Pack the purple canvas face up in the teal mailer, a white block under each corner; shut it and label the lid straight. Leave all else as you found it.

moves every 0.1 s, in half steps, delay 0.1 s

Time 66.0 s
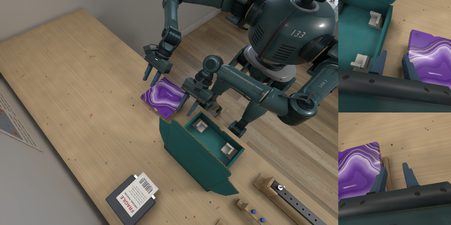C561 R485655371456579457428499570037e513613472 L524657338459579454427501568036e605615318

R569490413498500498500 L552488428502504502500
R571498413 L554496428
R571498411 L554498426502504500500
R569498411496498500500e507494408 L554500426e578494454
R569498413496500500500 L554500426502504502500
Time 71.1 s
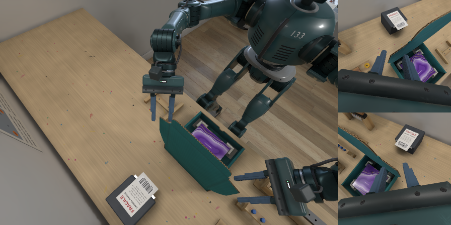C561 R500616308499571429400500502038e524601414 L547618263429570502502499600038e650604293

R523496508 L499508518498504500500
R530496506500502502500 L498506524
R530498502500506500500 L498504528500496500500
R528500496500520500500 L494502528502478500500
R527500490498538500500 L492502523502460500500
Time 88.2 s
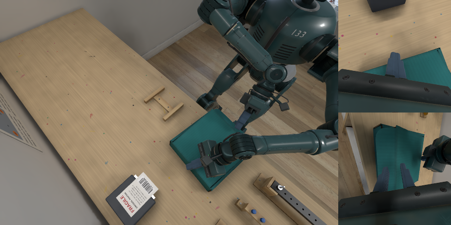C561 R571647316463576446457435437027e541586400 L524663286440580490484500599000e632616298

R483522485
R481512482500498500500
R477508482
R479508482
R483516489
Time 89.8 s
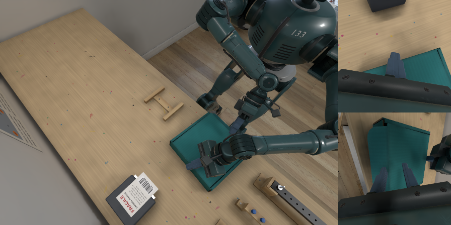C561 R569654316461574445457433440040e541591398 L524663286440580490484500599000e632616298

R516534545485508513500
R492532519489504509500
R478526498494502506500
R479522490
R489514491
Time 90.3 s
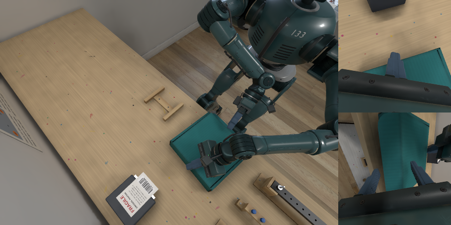C561 R569661322452564440461423450072e542592397 L524663286440580490484500599000e632616298

R494508496
R498502498
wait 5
R500500498
hold
hold
hold
R498494500500500500492
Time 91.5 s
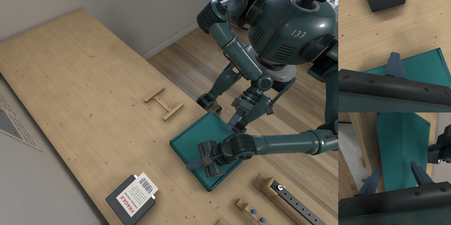C561 R568662321452564440461423449072e542593397 L524663286440580490484500599000e632616298

R498486500
R498470498502500498500
R496458496504500496500
R491454493504500496500
R487460489506500494500
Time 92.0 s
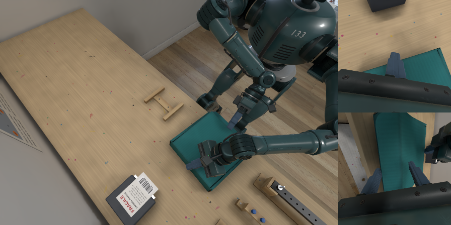C561 R568656321453565440460424448064e541590398 L524663286440580490484500599000e632616298

R483474485508500495500
R477488482508500495500
R475504480509500493500
R474510478511500491500
R474512478513500491500
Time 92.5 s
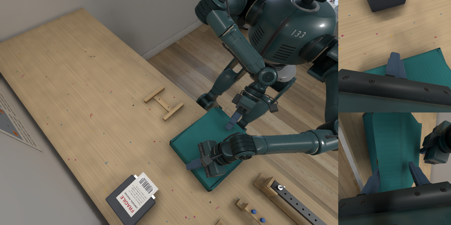C561 R564650318457572445456430443064e539588401 L524663286440580490484500599000e632616298

R474510478513500491500
R475512482
R483516489506502496500
hold
R489518493508500497494
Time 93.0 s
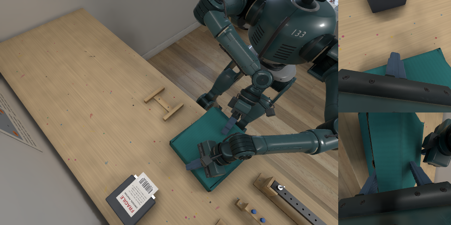C561 R560650315461577449453436440069e539589401 L524663285440579489484501599000e632617299

hold
hold
R496516500510500497512
R504514506508500499500
R525504516500500504500
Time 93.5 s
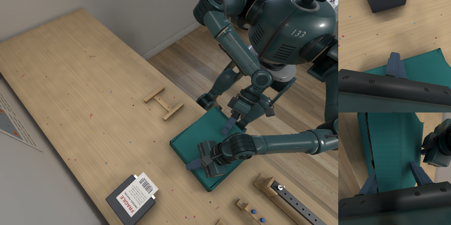C561 R560651315461577449452436440075e538589401 L524663286440579490484501599000e632617298

R546490530489500509500
R565468547481500517500
R570448554474500522500
R542448529470500524500e537454493
R508460499470500522500
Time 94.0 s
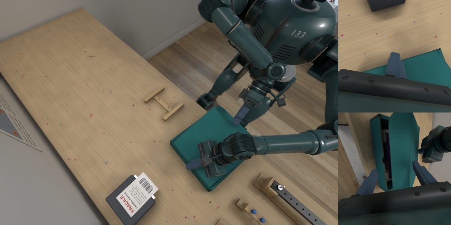C561 R572645324453565441460424448080e543583400 L524664286440580490484500599000e632617298

R491474485479500516500
R491484487485500511500
R495494492494500506500
R496498496
hold
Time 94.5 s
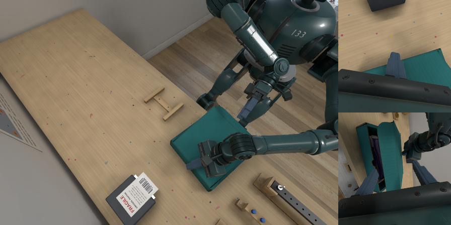C561 R573639322446547431471412463080e547579399 L524664286440580490484500599000e632616298

R498500500500500500500
R500502500500500500466
hold
hold
hold
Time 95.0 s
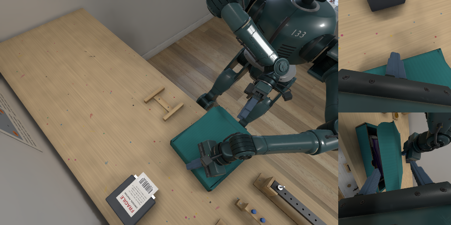C561 R572638322446547431471412463066e547579399 L524664286440580490484500599000e632616298

hold
hold
R498502498
R497508492
R495514488500502500500
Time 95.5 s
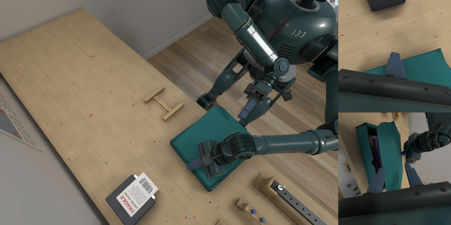C561 R572638322446547431471412463046e547579399 L524664286440580490484500599000e632616298

R491518487
R489518489
R487520489
R485520487
R481520484
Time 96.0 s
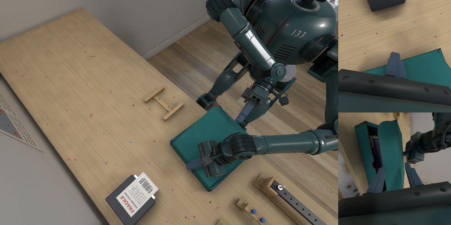C561 R570643320445547431471412463046e547582397 L524664286440580490484500599000e632616298

R477518482
R475516482
R475512482
R475508482
R475506482
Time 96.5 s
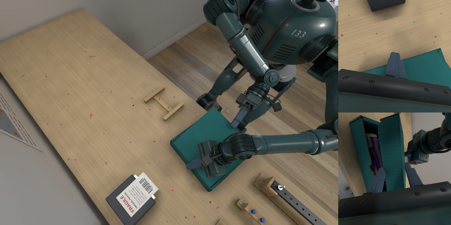C561 R566646316445547431471412463046e546585397 L524664286440580490484500599000e632616298

hold
R491502493
hold
hold
R496500498500500502492
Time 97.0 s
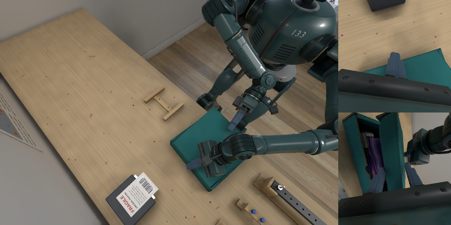C561 R563647314445547431470412463046e545586397 L524664286440580490484500599000e632616298

hold
hold
R496502498500500500497
hold
hold
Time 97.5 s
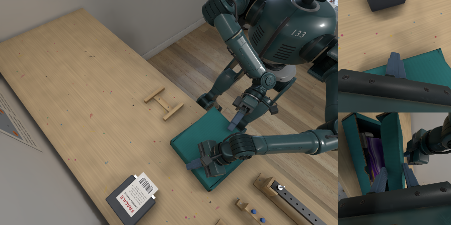C561 R563647314445547431471412463037e545586397 L524664286440580490484500599000e632616298

hold
R498508500509502493500
R500514500519502485500
R500522500526500480500
R502526500526500480500
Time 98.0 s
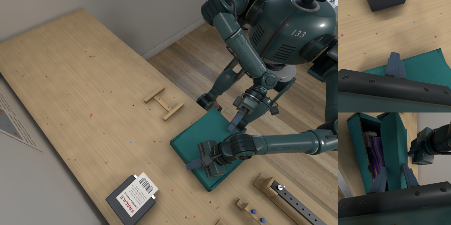C561 R563648314448556436465417456037e544586398 L524664286440580490484500599000e632616298

R504526502526500480500
R504524502526500480500
R502522500521500484500
R502518498515500489500
R500512498509500493500
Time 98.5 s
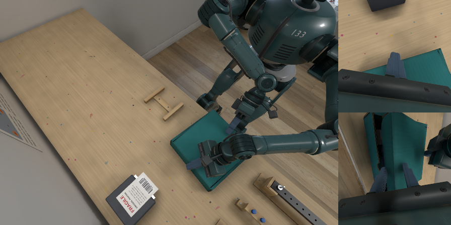C561 R565654315459575449453434441037e542588398 L524664286440580490484500599000e632616298

hold
hold
hold
R498508500506500496493
R502512502513500493500
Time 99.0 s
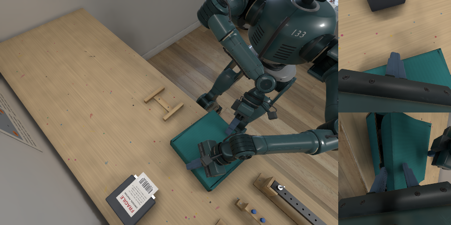C561 R565655315461578451451437440037e542589398 L524664286440580490484500599000e632616298

R509512507508498497500
R519512508498494502500 L504514502
R530520502492490505500 L504492502
R527520494492488505500 L504476502
R516514495 L502476500
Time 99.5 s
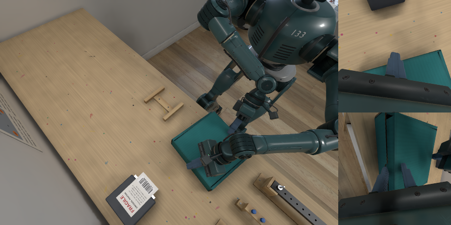C561 R569658316463578449454437437030e542590397 L525662286442581491484500599000e632616298

R496500502502502498503 L500510500
hold
hold
hold
hold
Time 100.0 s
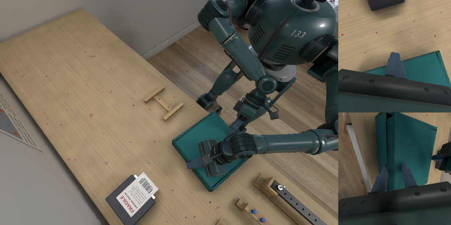C561 R569658316463578449454437437033e543591397 L525663286442581490484500599000e632616298

R508508499500498502500 L500486498
R514516497498494504500 L508470497
R516528497 L534450497500494504500
R514540499 L566444497500488506500
R508542499 L593454495500484506500
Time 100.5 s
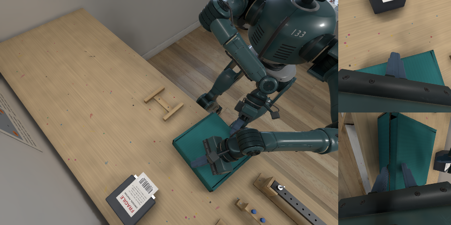C561 R571660316462576448457436437033e544591396 L530655286441580488482501598000e635613297

R502522498 L606468498500482506500
R500510500 L612476499500480506500
R500502502 L615478497497480508500
R502464502 L615478497497480508500
R496424504 L614478499498480506500
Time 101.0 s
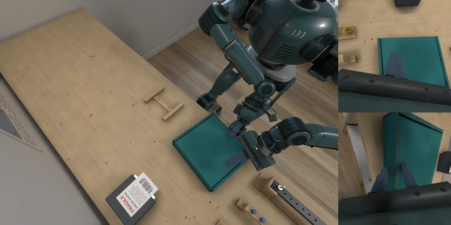C561 R571663316463576447457436437033e544594395 L558647285438575477465501594000e664610292

R456416499496506502500 L614476499498480506500
R408440493494512506500 L613478497497482508500
R375466488494514506500 L596482498500484506500
R365482485493514508500 L574486498500488504500
R359490487491516507500 L542492499500492502500
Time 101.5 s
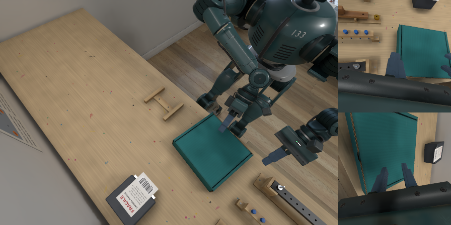C561 R552648314457573448454432443033e538587403 L585641285438571465451500587000e692610297

R361492485491516507500e474506526
R361492485491516507500
R365490487491514507500
R387492489493512508500
R410494491496510506500
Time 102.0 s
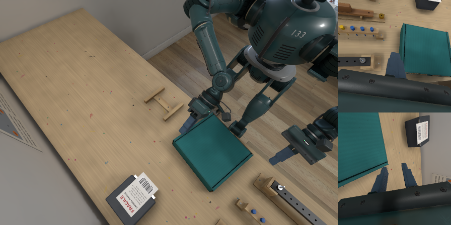C561 R516645311445566449451425455033e530590409 L588640284439570464449500586000e697610299

R450496494498506504500
hold
hold
hold
R500500500
hold
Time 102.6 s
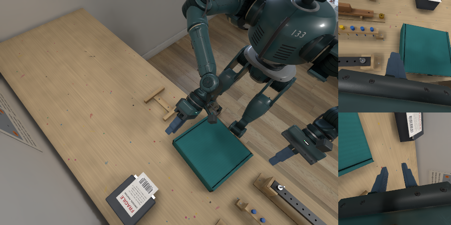C561 R507645310442565450451424458033e529592410 L588640284439570464449500586000e697610299

R500500502
hold
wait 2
B504501501
B516505505
L500502498 B532509511
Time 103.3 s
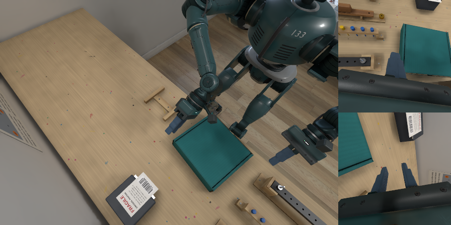C561 R507644309442564450452423458033e529592410 L588640284439570463448500586000e697610299

B545513515
B550515517
B547514516
B536511512
B520506507
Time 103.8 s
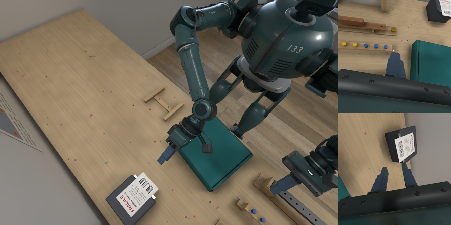C561 R501645282445565447454424455033e518592386 L583640261441570460444500583000e691610284

hold
hold
hold
hold
hold
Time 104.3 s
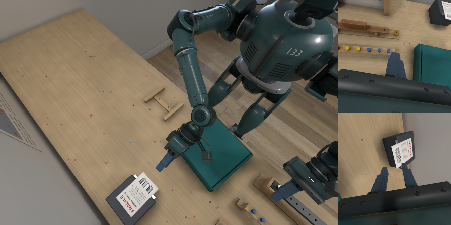C561 R500645279445565447454424455033e516592380 L583640258441570460443500582000e690610280

hold
R487498485500500500522
R472500470
R461516459
R459530459498502500500
R465534465
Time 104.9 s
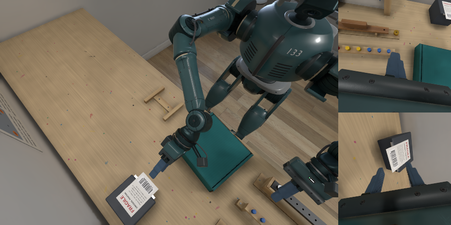C561 R495645274445565447454424455055e518595376 L583640258441570460443500582000e690610280

R474528474
R481520480500498502500
R487516487
R492508493
hold
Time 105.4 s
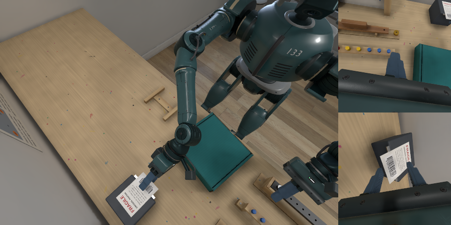C561 R488652267445564447454423455055e522604370 L583640258441570460443500582000e690610280

hold
R500500500
R500500500500500500460
R500500500500500500460
R500500500500500500460
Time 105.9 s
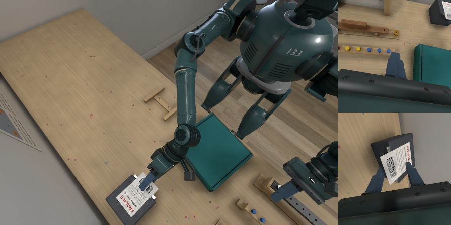C561 R488653267445564447454423455046e522604370 L583640258441570460443500582000e690610280

R500500500500500500460
hold
hold
hold
hold
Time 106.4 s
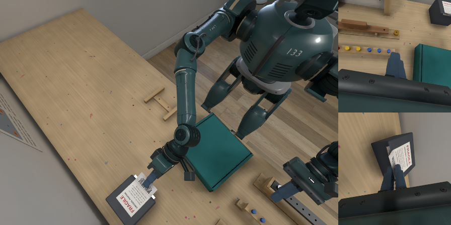C561 R488653267445564447454423455003e522604370 L583640258441570460443500582000e690610280

hold
hold
R502502502 L498500502500502500500
R500494500 L483504509500516500500
R498482496 L466508519500530500500
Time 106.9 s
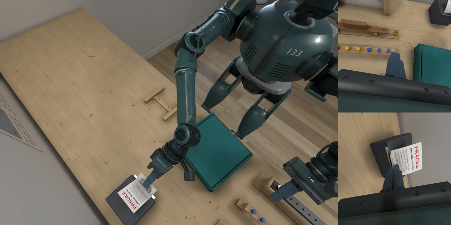C561 R488652267445564447454423455000e522604370 L582640259441570461445500583000e690610280

R493466491 L451512530500546500500
R493456491 L443514538498558500500
R489448491 L441516541498564500500
R489442489500502500500 L441516541500564500500
R493424489 L443516540500562502500
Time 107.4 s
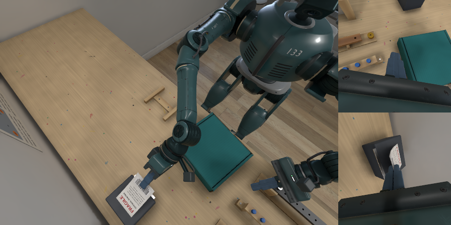C561 R486642265445565447454424455000e524601369 L569644268430571492488500599000e684611277

R500412496 L447516540498560502500
R529436516500502500500 L453514538498556500500
R559474535500504500500 L459512533498550500500
R578500548500504500500 L462512529500544500500e441506487
R594506558500506500500 L466512527500540500500
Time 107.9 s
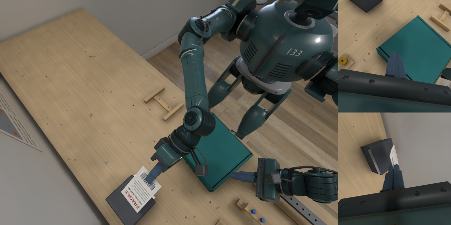C561 R494628269444564448453424456000e525592371 L557648277434571526537500593000e669614272

R607512567500506500500 L470508524498536500500
R615516569500506500500 L483506515500522500500
R615516569500506498500e511458513
R617516569500508498500e520462504 L500500500
R615514571502508500500
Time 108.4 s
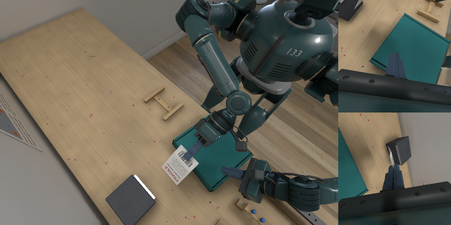C561 R522630285441564450451423459000e522580379 L552649281441571539555500583000e659616270

R617516569502506500500
R611514565500506498500
R596512556500506498500
R573510544
R538506523502504500500
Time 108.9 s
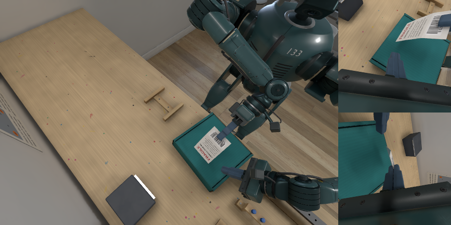C561 R549634302439564453449423461000e530575376 L552649281441571539555500583000e659616270

R513502509
hold
R500502500
R500506498
R498524496 L500502500500502500500
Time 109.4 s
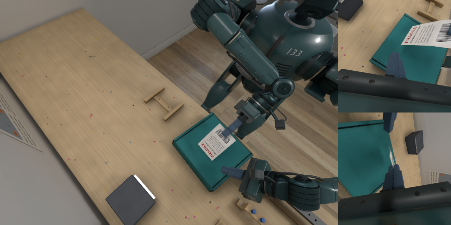C561 R553634304438564455449423462000e532574374 L552649281441571539555500583000e659616270

R498544496 L498506504498504500500
R506552500 L493508511
R513550509 L488508519500502500500
R517546513 L482508525
R517542513 L478512530
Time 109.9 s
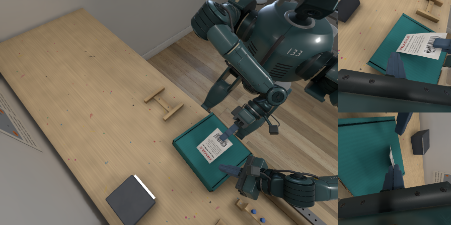C561 R554645304438564455449423462000e533579371 L550651284442571540557500582000e658616270

R517538513 L473516538
R515534513 L471518542
R513528509 L468520544
R508522505e509506493 L471520540
R504518504 L475516536
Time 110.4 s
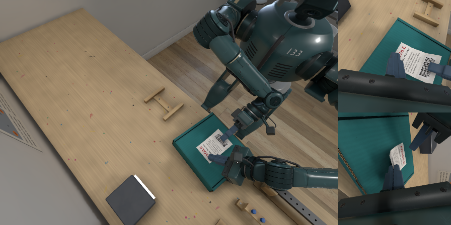C561 R558654307438564455449423462000e535584367 L543655294442571540557500582000e651618270

R502512502 L480512527
R502506500 L489506513
hold
L500500500
hold
L502502500
L508512503
